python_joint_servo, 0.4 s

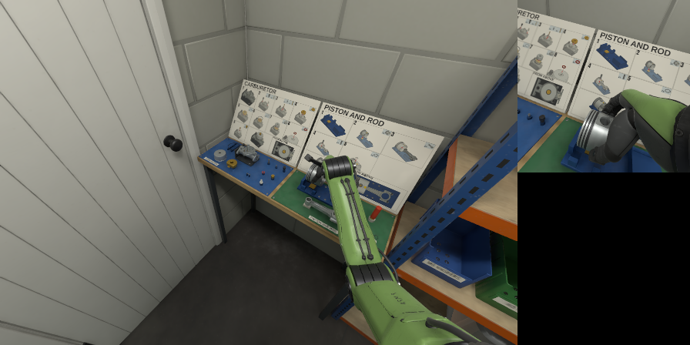R joints 28 18 89 -72 50, 657 -322 87, 32 16 -93, 69 -71 12, 63, tips 16 8 125, 24 86 126, 6 86 125, -10 43 56. Torso joints 762. Base. Camera 132 -13 638, 71 -11 -69, -15 -99 0
arm.servo_j([0.484, 0.322, 1.552, -1.264, 0.865])
arm.gripper.move(0.063)
arm.move_thumb(0.016, 0.008, 0.125)
arm.move_index(0.024, 0.086, 0.126)
arm.move_middle(0.006, 0.086, 0.125)
arm.move_ring(-0.010, 0.043, 0.056)
torso.move(0.762)
base.move(0.000, 0.000, 0.000)

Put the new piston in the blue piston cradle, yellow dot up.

arm.servo_j([0.451, 0.313, 1.509, -1.179, 0.868])
arm.gripper.move(0.048)
arm.move_thumb(0.018, 0.045, 0.117)
arm.move_index(0.023, 0.070, 0.125)
arm.move_middle(0.006, 0.065, 0.121)
arm.move_ring(-0.010, 0.042, 0.057)
